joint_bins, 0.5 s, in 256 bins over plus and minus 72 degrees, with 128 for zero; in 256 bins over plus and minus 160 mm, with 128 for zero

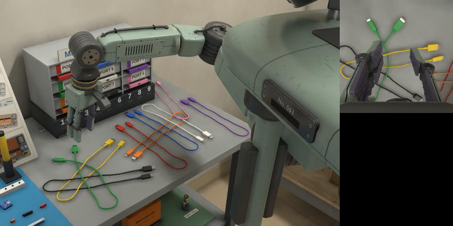R joints 5 104 -82 103 97 -90 66, 584 385 100, 14 10 -99, 55 -84 -1, 46. Torso joints 618. Base. Camera -392 491 737, 80 -29 -52, -33 -94 2

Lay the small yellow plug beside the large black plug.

135 136 122 132 134 123 207 98 128 128 128 128
